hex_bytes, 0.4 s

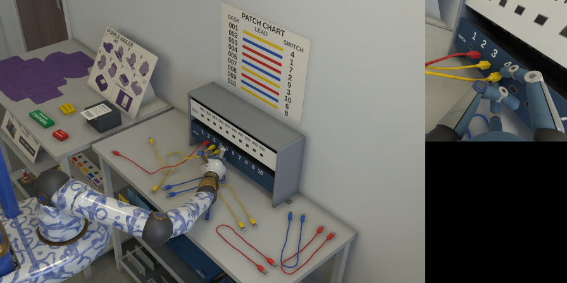R 24 1206 1568, 17 0 99, 99 0 -17, 26, tips 0 28 100, 17 7 144, -17 6 144. Base. Camera 1291, 0 59 80, 100 0 0

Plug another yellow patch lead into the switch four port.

800800800800800800E2380080080F7B082882284F83781E800800800
